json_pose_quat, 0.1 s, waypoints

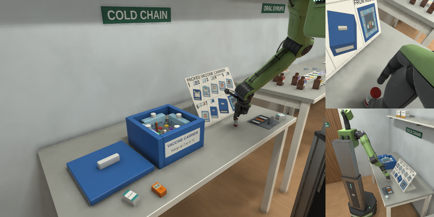R 78 -492 63, 16 -16 -97, -69 -72 0, 17, tips 15 24 124, 15 69 125, 6 43 74, -10 40 66. Base. Camera 534 490 548, -4 -92 -39, -100 6 -4
{"arm": {"position": [0.078, -0.492, 0.063], "rotation": [0.043, 0.922, -0.371, 0.105], "gripper": 0.017, "thumb": [0.015, 0.024, 0.124], "index": [0.015, 0.069, 0.125], "middle": [0.006, 0.043, 0.074], "ring": [-0.010, 0.040, 0.066]}, "base": [0.000, 0.000, 0.000]}

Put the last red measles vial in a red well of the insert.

{"arm": {"position": [0.078, -0.491, 0.053], "rotation": [0.043, 0.922, -0.371, 0.104], "gripper": 0.012, "thumb": [0.015, 0.028, 0.124], "index": [0.015, 0.065, 0.125], "middle": [0.006, 0.044, 0.074], "ring": [-0.010, 0.041, 0.065]}, "base": [0.001, 0.000, 0.000]}
